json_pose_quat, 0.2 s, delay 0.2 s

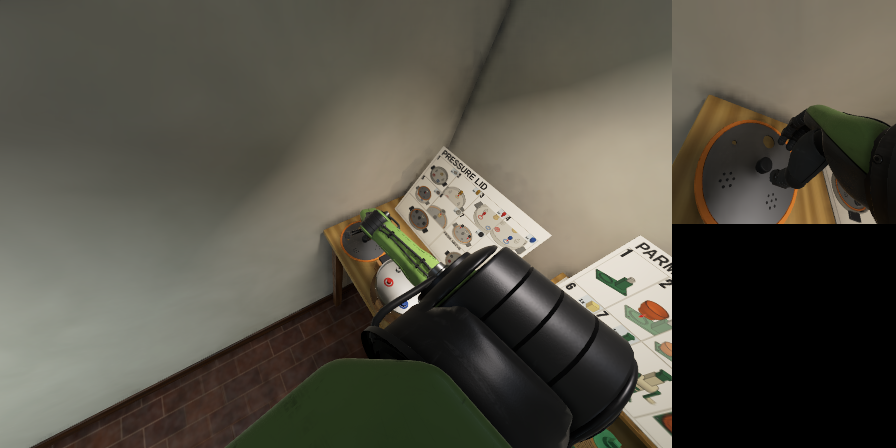R 459 -455 61, -5 -12 -99, 83 -55 3, 40, tips 15 19 125, 24 74 125, 6 74 126, -10 40 66. Base. Head -37 54. Camera 108 -44 842, 46 -35 -81, -60 -80 0
{"arm": {"position": [0.459, -0.455, 0.061], "rotation": [0.042, 0.880, 0.470, -0.050], "gripper": 0.040, "thumb": [0.015, 0.019, 0.125], "index": [0.024, 0.074, 0.125], "middle": [0.006, 0.074, 0.126], "ring": [-0.010, 0.040, 0.066]}, "base": [0.000, 0.000, 0.000], "head": [-0.650, 0.950]}

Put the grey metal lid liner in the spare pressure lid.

{"arm": {"position": [0.461, -0.450, 0.048], "rotation": [0.024, 0.897, 0.440, -0.025]}}
